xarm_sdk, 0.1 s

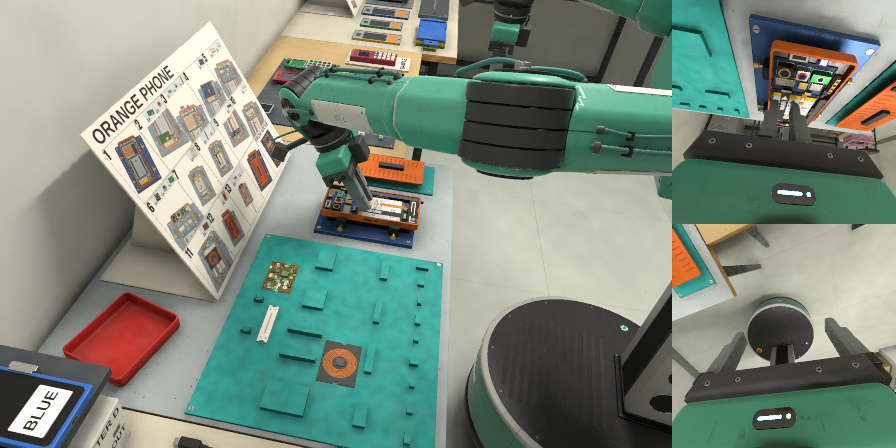R 440 -105 959, 0 0 -100, 0 -100 0, 110. L 596 270 855, -48 -7 -87, 14 -99 0, 16. Base. Camera 423 982 1406, 23 -73 -64, -94 -34 6
right.set_servo_cartesian([439.6, -105.0, 958.7, 179.9, 0.1, 0.0])
right.set_gripper_position(850)
left.set_servo_cartesian([595.6, 270.1, 855.2, 179.8, 29.3, 8.1])
left.set_gripper_position(122)
base.move(0.0, 0.0, 0.0)

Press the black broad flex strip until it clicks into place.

right.set_servo_cartesian([439.4, -105.0, 958.8, 179.9, 0.1, 0.0])
left.set_servo_cartesian([578.4, 268.0, 857.2, 179.6, 29.8, 8.5])
left.set_gripper_position(0)
base.move(-0.1, -0.1, 0.0)
